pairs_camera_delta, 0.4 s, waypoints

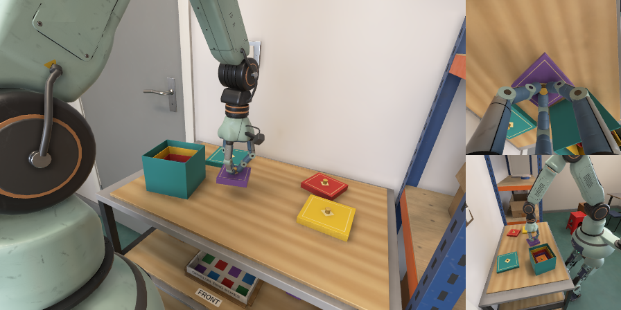R 5 36 682, -4 91 42, -99 1 -11, 8, tips 0 -12 146, 11 7 146, -10 5 146. Base. Camera 417, 3 -90 -43

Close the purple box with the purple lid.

position x=-58 y=-72 z=-15 rotation rx=-0.7 ry=+1.0 rz=-0.3 grip=-8 thumb thumb_x=+0 thumb_y=+12 thumb_z=-6 index index_x=-15 index_y=-11 index_z=-10 middle middle_x=+14 middle_y=-8 middle_z=-9 | base forward=+0 left=+0 turn_left=+0.0
